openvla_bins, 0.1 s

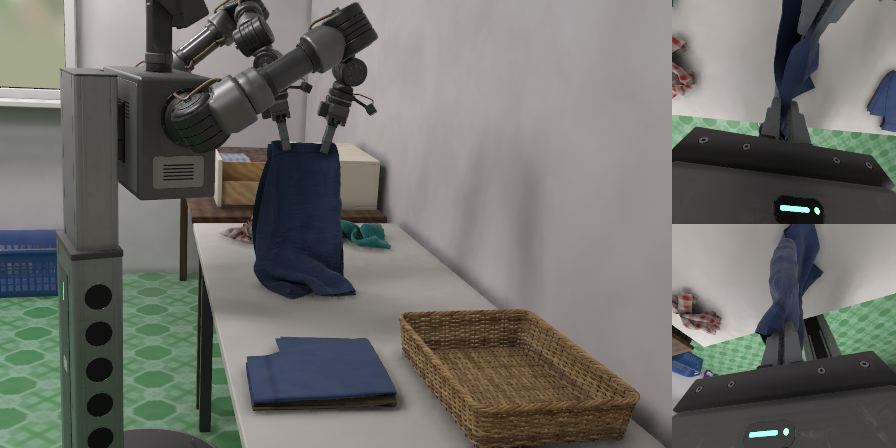R -30 -197 2007, -31 93 22, 13 27 -95, 4. L -130 -205 2000, 18 94 27, 14 25 -96, 11. Base. Camera 666, 6 -97 -24

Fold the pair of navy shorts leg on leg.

128 128 128 128 128 128 10 128 128 128 128 128 128 19 128 128 128
